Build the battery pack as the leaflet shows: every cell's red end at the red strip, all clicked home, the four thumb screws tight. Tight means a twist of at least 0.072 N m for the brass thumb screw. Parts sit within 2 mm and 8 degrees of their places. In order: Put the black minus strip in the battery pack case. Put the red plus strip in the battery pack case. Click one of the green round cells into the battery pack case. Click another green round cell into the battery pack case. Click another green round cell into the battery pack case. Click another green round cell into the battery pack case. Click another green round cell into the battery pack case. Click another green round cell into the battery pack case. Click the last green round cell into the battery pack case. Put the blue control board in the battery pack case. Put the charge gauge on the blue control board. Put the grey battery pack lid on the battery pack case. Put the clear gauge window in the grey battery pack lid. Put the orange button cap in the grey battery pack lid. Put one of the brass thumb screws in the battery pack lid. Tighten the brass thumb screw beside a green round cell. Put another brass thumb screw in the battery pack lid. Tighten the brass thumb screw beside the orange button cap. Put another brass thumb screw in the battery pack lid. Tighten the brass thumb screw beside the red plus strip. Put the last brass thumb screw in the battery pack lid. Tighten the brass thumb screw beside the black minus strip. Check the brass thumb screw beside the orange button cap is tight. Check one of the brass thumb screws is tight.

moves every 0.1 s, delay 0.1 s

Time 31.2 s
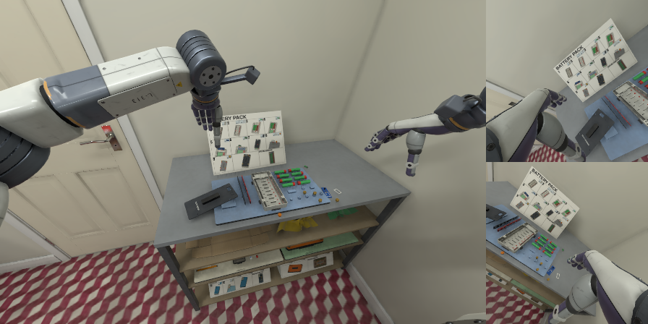C536 R598562341500600500477500597096t515488623i521606624m504606625r487607622l472604602e633575272 L479554361500600500523500403096t515512623i521394624m504394625r487393622l472396602e415525294

hold
B500498503
B500493511
B500485522
B500477533
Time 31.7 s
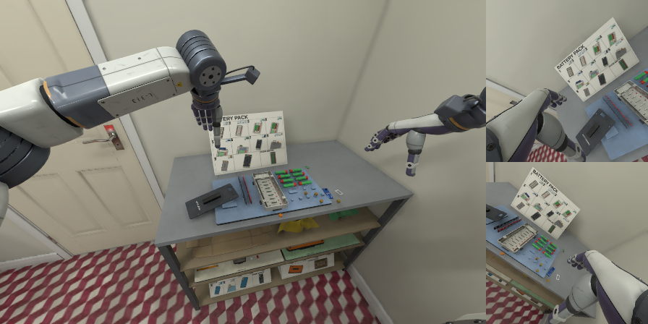C536 R598561341500600500477500597096t515488623i521606624m504606625r487607622l472604602e633575272 L479554361500600500523500403096t515512623i521394624m504394625r487393622l472396602e416525294

B499470544
B497463554
B495456562
B493450569
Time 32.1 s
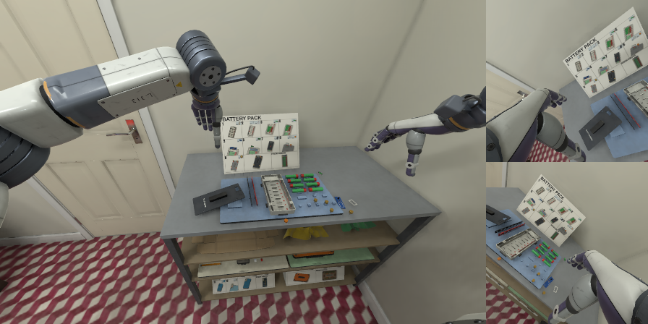C536 R598561341500600500477500597096t515488623i521606624m504606625r487607622l472604602e633575272 L479554361500600500523500403096t515512623i521394624m504394625r487393622l472396602e416525294

B491447574
B487444579
B483443582
B479443583
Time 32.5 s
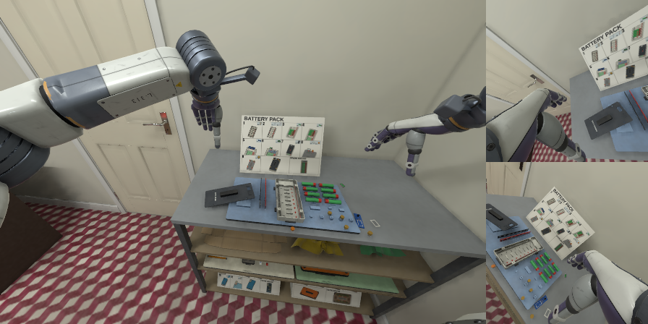C536 R598562341500600500477500597096t515488623i521606624m504606625r487607622l472604602e633575272 L479555361500600500523500403096t515512623i521394624m504394625r487393622l472396602e415525293

B476445583
B473448581
B472452577
B472457572
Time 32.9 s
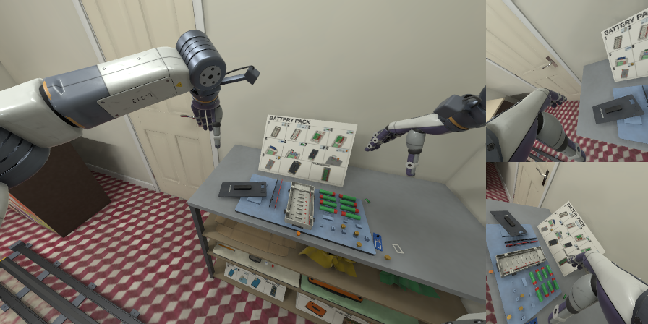C536 R598562341500600500477500597096t515488623i521606624m504606625r487607622l472604602e632575272 L479554361500600500523500403096t515512623i521394624m504394625r487393622l472396602e415525294

B472463566
B474470558
B478475549
B482482538
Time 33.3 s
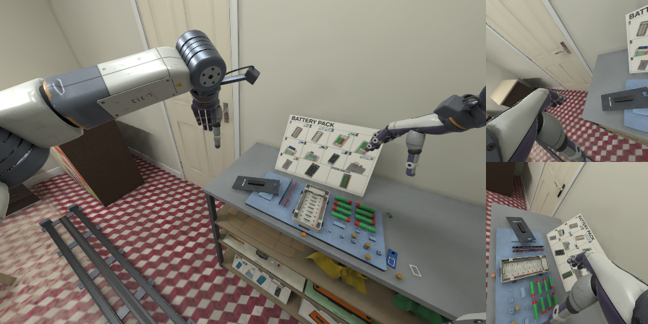C536 R598561341500600500477500597096t515488623i521606624m504606625r487607622l472604602e633575273 L479554361500600500523500403096t515512623i521394624m504394625r487393622l472396602e415525294

B486488528
B492492517
hold
hold
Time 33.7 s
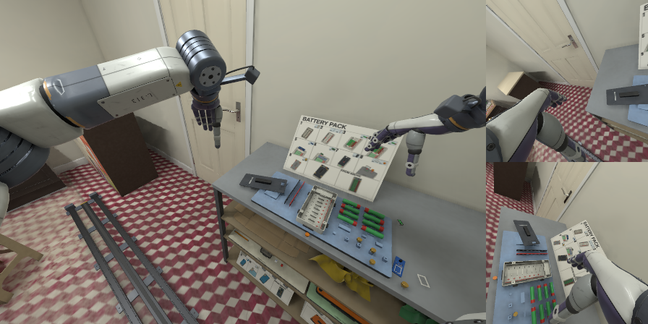C536 R598562341500600500477500597096t515488623i521606624m504606625r487607622l472604602e632575272 L479554361500600500523500403096t515512623i521394624m504394625r487393622l472396602e415525294

hold
hold
hold
hold
